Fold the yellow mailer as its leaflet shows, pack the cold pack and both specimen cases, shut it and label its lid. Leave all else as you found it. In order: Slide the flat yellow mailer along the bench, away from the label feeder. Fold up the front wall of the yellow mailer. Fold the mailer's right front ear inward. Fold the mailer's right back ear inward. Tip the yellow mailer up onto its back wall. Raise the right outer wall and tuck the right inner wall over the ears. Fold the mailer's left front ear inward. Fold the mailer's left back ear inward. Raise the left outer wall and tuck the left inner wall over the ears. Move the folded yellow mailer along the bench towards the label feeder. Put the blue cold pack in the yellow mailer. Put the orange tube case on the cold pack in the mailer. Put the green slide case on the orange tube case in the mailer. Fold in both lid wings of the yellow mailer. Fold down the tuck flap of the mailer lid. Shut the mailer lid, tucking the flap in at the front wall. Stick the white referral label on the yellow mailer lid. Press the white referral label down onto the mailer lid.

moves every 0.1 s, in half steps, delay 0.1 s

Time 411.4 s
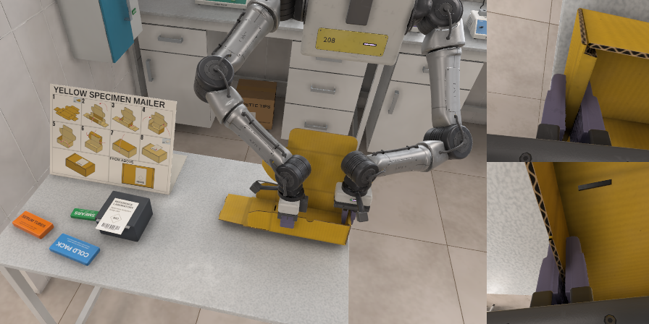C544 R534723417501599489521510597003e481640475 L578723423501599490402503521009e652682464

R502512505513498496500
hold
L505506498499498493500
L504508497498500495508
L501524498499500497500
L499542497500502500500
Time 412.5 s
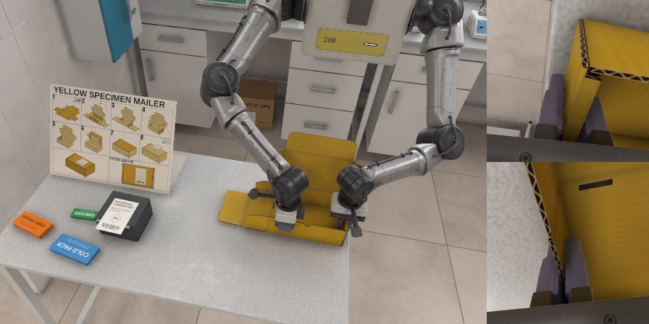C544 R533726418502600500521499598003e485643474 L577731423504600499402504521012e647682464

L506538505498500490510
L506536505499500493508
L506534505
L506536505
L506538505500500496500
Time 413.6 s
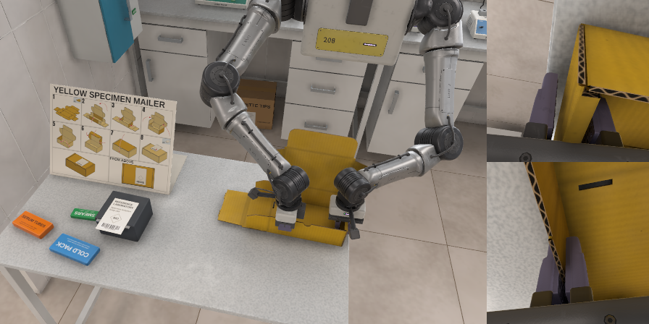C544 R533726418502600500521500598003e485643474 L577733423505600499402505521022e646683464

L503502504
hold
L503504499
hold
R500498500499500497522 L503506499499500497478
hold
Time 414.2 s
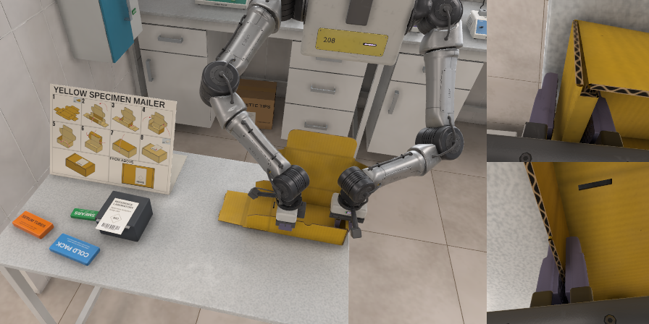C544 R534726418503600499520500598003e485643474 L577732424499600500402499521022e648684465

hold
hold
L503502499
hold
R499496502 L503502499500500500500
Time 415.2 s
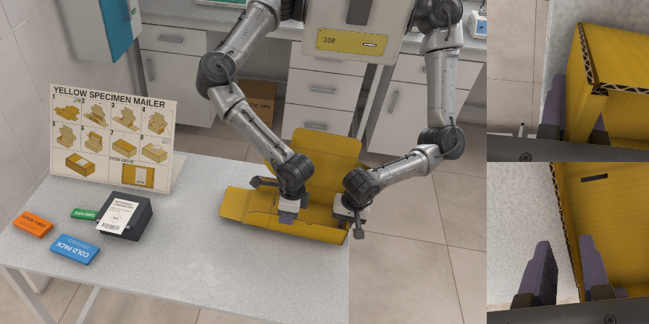C544 R533713418496600501520500598025e483634472 L577733424492600502403492521009e650685466

R453426482501484503475 L504502500506500523500
R434438475502478496500 L503502499506500523500
R430454475501478494500 L502502501504498522500
R446496488501486494500 L503502499503498515500
R466542505
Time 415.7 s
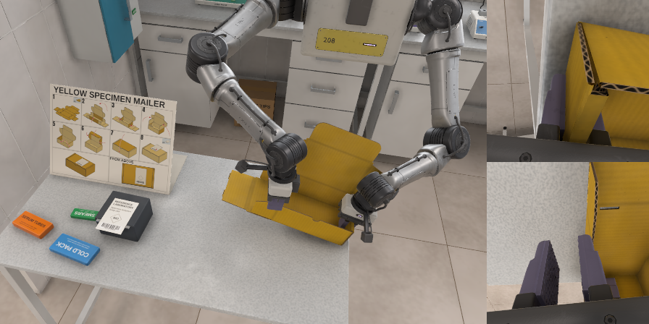C544 R521694413494600501506499600018e476623474 L578733424472596506406472521009e657687470

R481570515
R484566519499498502500e495528509
R490542537500490500500e479508519
R502514557500482500500
R522504563500474500500
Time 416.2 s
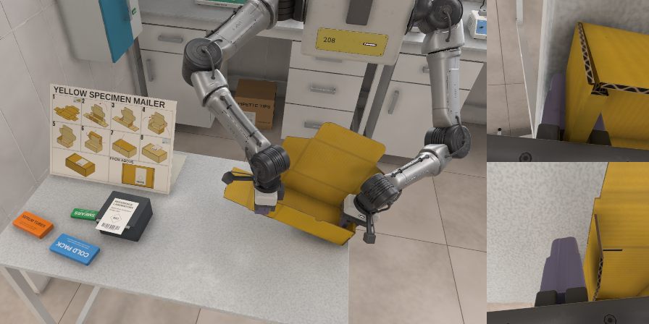C544 R515706417495600501501499600000e473629478 L578733424470595507407469520009e657687470

R542508558503468499500
R559516539503464499500
R566520520503462499500
R570518500503464499500
R569518484503470499500
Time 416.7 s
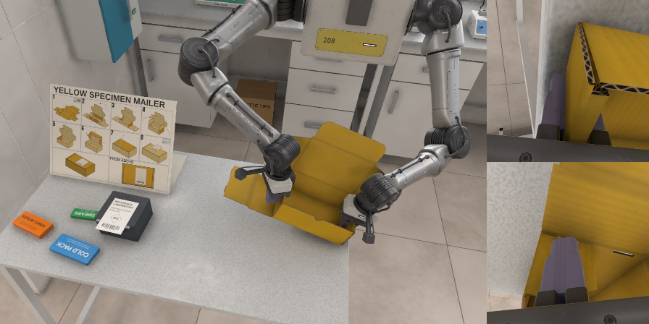C544 R525709429495600501473498596000e472630479 L578733424470595507407469521009e657687470

R567516474501476498500
R561512473500480500500e559508465
R538508483500488500500
hold
hold
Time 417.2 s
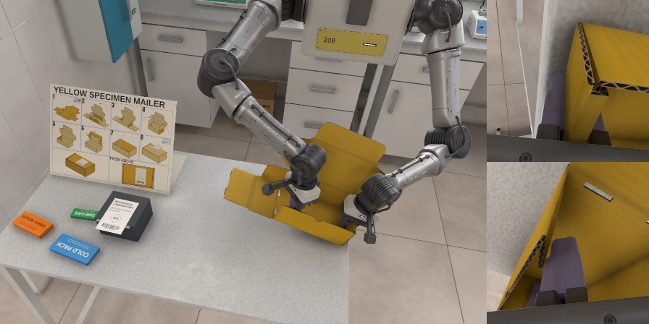C544 R541713424495600501454497589000e485633471 L579733424470595506407469519009e657687470

hold
hold
R462484521
R425468545501498498500
R405458561501492489500
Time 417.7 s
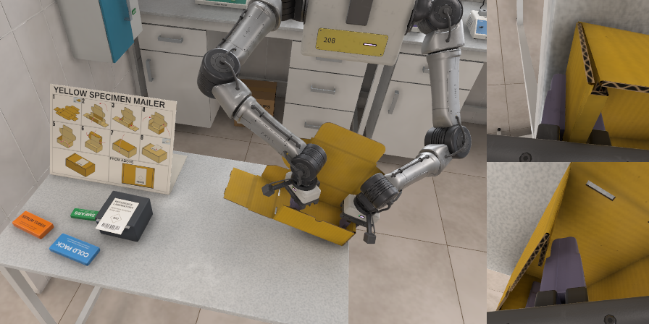C544 R539712426495600501454497589000e483632472 L579733424470595506407469520009e657687470

R416462567502484479500
R437468565505476464500
R455474560506468454500e422494586
R466478557507464447500
R470478559507464447500
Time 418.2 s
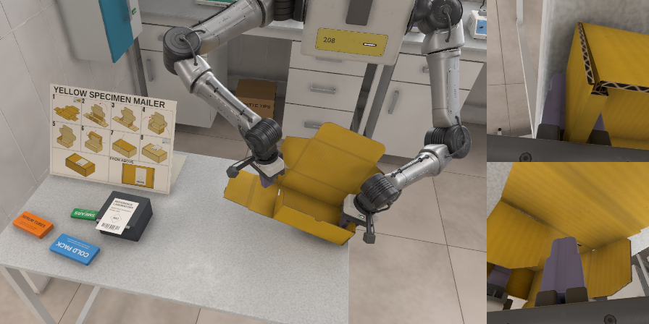C544 R520703442518598505440507580000e457627492 L578733424470595507407469520009e657687470

R476480569506466449500
R483482581504468453500
R500490597502478470500
R520502596502490488500
R546522555e499510506
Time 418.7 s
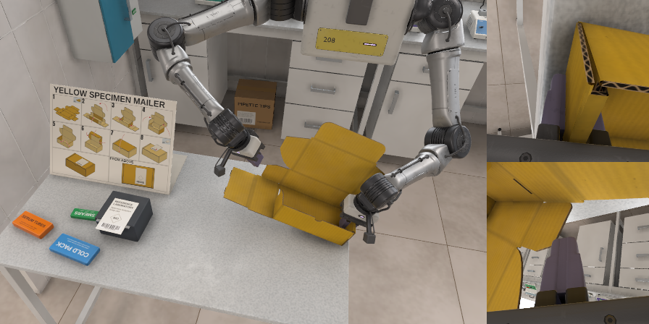C544 R514698461552583519428531562000e445630513 L578733424470595507407469520009e657687470

R561538504503498499500e521520459
R543530461505494498500e535524437
R513514444511490501500e538516434
R499504436514486507500e540502431
R511504436512484515500
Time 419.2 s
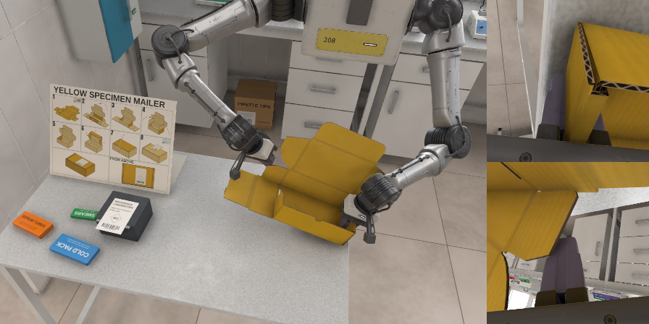C544 R524704462552582525426529560000e450634506 L579733424470595506407470520009e657687470

R523512438506488528500
R529518443496494538500
R525524443488496545500
R522524444484496548500
R532520460492496550500
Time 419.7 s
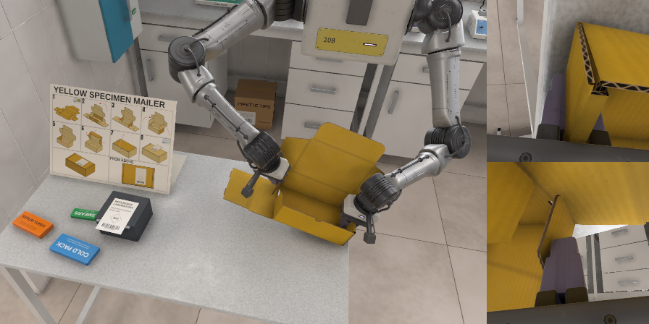C544 R529707446527591530416507554000e464633487 L578733424470595506407469519009e657687470

R546516485502498548500e587484428
R558516510516502535500e581498443
R557516525524508519500e568516461
R536512523520508506500e540518480
R514506512508504502500
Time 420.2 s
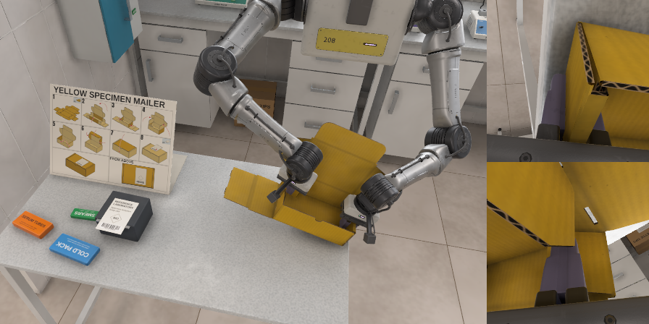C544 R540712444496593536419476553000e484632471 L578733424470595507407469520009e657687470

hold
R499500502
hold
hold
hold
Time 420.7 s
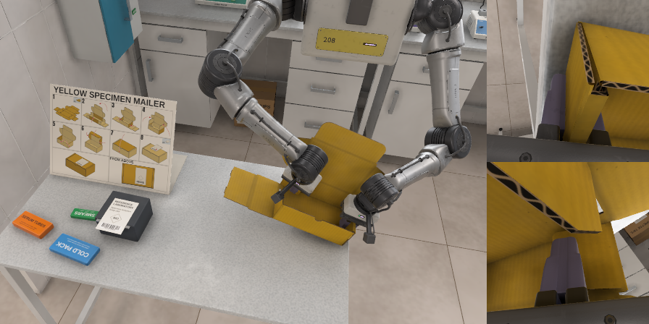C544 R542712445495592539420473553000e486633470 L578733424470595507407469521009e657687470

R494454495502500501500 L499502502501500503500
R484410487499498502540 L499502502502500505500
R461396484489494495540 L498502499501498507500
R439416491480490485540e424442542 L498502499503498508500
R413440498471486474540e394454576 L500502500503500508500
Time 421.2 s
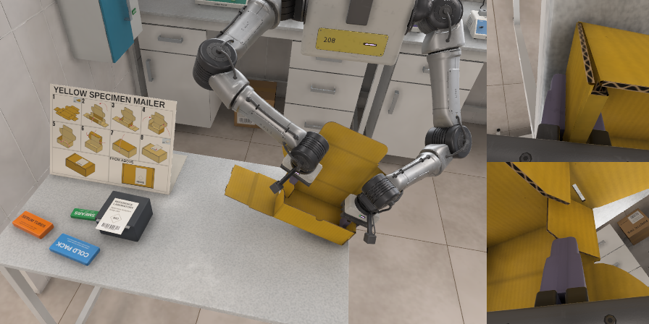C544 R539698443495593536418475552000e481625472 L578733424467594507408466520009e658687471

R399456500465482464540 L500502500501500507500
R393464503462480460540 L500502500501500507500
R394462504462478460540 L499502502501500507500
R396460505462478460540 L500502500501500507500
R396458505462480460540e430498626 L500502500501500507500
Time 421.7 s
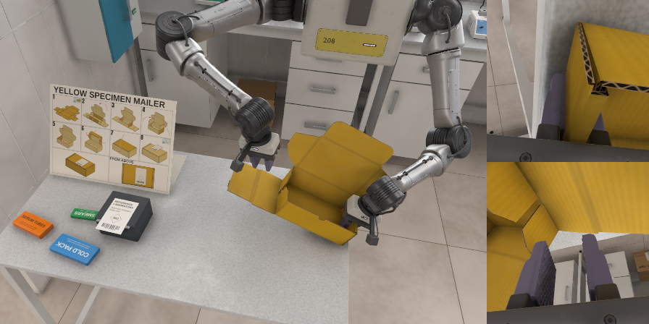C544 R514686442521597509410516540034e452619498 L579733424461592509410460520009e660688472

R394470509468482470540 L500502500503500511500e504502509
R394490509477484484536 L500502500503500515500
R410530512490490502500 L503502499503500520500
R435562512500496513500 L504502497505500521500
R469550509502498514500 L504500497503500515500
